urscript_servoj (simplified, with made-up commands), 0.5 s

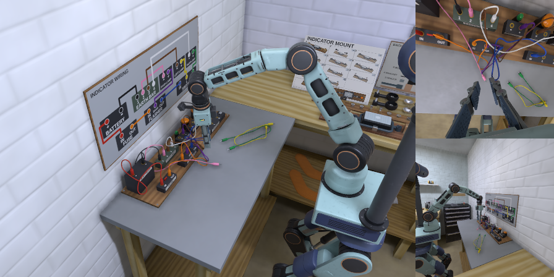R joints 15 36 29 84 -24 71 -3, 561 6 146, -7 -13 -99, 38 -92 9, 28. Torso joints 340. Base. Camera 147 967 1009, 31 -71 -63, -92 -40 0
servoj([0.2563, 0.6234, 0.4978, 1.4592, -0.4221, 1.2468, -0.0490])
rq_move(203)
set_torso([0.340])
set_base([0.000, 0.000, 0.0000])

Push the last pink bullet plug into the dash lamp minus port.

servoj([0.1387, 0.9025, 0.4328, 1.2451, -0.5069, 1.5195, -0.1771])
set_base([0.000, 0.000, 0.0003])
